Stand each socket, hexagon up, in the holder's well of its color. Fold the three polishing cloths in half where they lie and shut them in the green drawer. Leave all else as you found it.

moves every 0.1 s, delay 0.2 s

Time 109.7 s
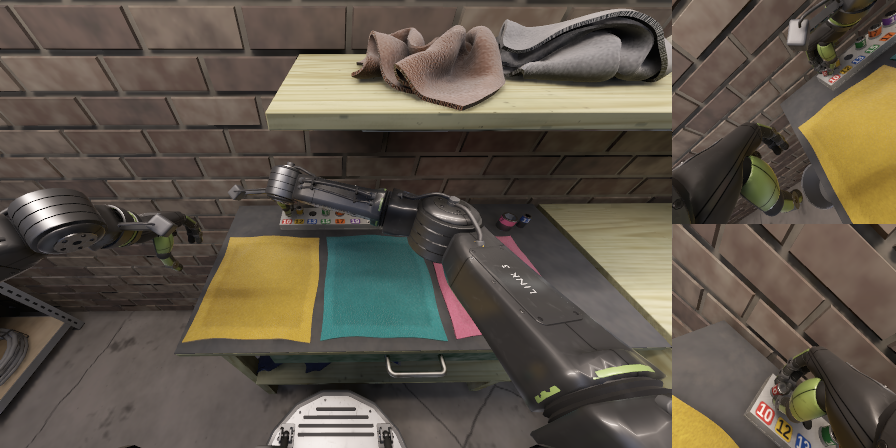C545 R466608370497599515481484597007t515536624i524561625m506556625r490543556l478542551e544564309 L420597323500600500501500400060t515491624i524416625m506416625r490460566l478461560e369553240 E500545

Rt503511497i498491497m500498500
hold
hold
hold
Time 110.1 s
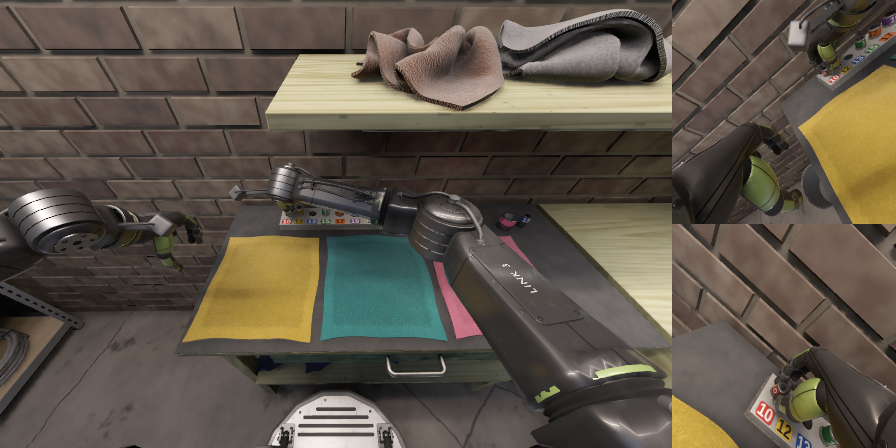C545 R466608370497599515482484597007t515536624i524561625m506556625r490543556l478542551e544564310 L420597323500600500501500400060t515491624i524416625m506416625r490460566l478461560e369553240 E500545

hold
hold
Rt501505499i499496499m500499500
Rt500499500i500501500m500501500
Rt500498500i500502500m500503500
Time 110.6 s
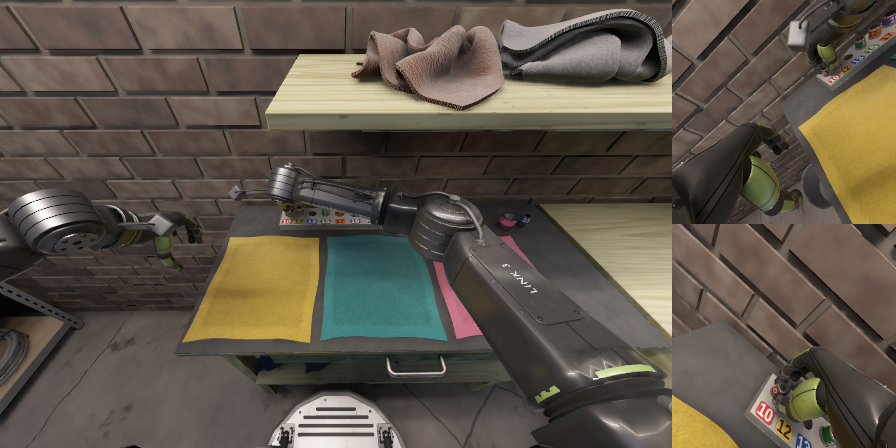C545 R466608370497599515481484597007t515536624i524561625m506556625r490543556l478542551e544564310 L420597323500600500501500400060t515491624i524416625m506416625r490460566l478461560e369553240 E500545

Rt500496500i500504500m500505500
Rt500492500i500507500m500511500r500498502l500499502
Rt500490500i500507500r500499504l500499503
Rt500490500i500502500m500505500r500497504l501497504
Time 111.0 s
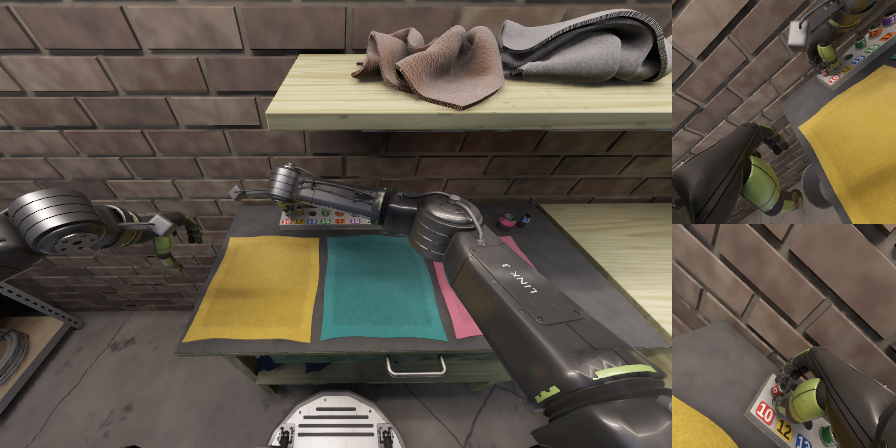C545 R466608370497599515481484597015t515533624i524566625m506561625r490543556l478541551e544564309 L420597323500600500501500400060t515491624i524416625m506416625r490460566l478461560e369553240 E500545

Rt500492500i500498500r500499506l501499505
Rt500494500r500499503
Rt500495501i500498500r500500502l500500503
Rr500500502
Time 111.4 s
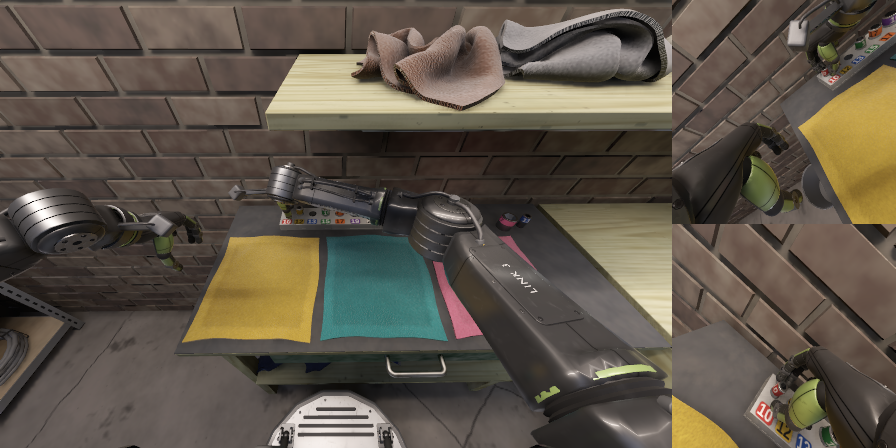C545 R466608370497599515481484597026t515526623i524567625m506566625r490540562l479539557e544564309 L420597323500600500501500400060t515491624i524416625m506416625r490460566l478461560e369553240 E500545

Rt500497501l500500502
Rr500500502
R501493499t500498501r500500502
R501484499t500495501i500503500m500503500
R506479498t500487500i500515500m500515500
